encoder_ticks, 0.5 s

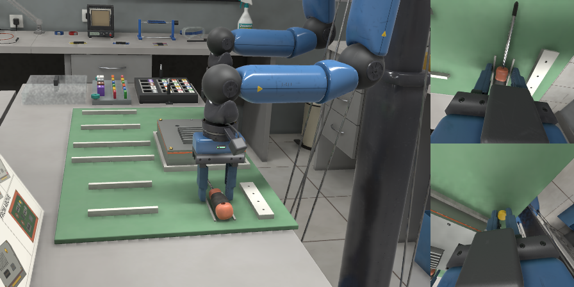R joints -14 -17 110 0 -93 60, 323 -153 895, 0 0 -100, -71 -70 0, 18. L joints 12 -2 94 0 -93 -103, 418 289 887, 0 0 -100, -100 1 0, 44. Torso joints 832. Base. Camera 641 1238 1342, -21 -92 -34, -98 21 5
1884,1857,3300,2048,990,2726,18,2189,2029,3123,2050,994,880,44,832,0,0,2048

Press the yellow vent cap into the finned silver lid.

1838,1951,3343,2048,850,2773,0,2189,2032,3118,2050,995,880,44,832,0,0,2048
